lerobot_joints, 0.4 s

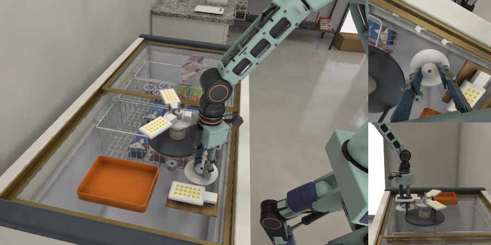R joints 9 33 18 114 -16 36 -21, 475 40 28, 0 0 -100, -64 76 0, 40. Torso joints 337. Base. Camera 463 568 605, 12 -78 -62, -98 -19 6
{"j1.pos": 9.3, "j2.pos": 32.7, "j3.pos": 17.6, "j4.pos": 113.6, "j5.pos": -16.3, "j6.pos": 35.9, "j7.pos": -21.2, "grip.pos": 29, "t1.pos": 337.2, "forward.pos": 0.0, "left.pos": 0.0, "turn_left.pos": 0.0}

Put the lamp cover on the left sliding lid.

{"j1.pos": 9.3, "j2.pos": 32.7, "j3.pos": 17.5, "j4.pos": 113.5, "j5.pos": -16.3, "j6.pos": 35.9, "j7.pos": -21.2, "grip.pos": 39, "t1.pos": 337.2, "forward.pos": -0.1, "left.pos": 0.1, "turn_left.pos": 0.0}
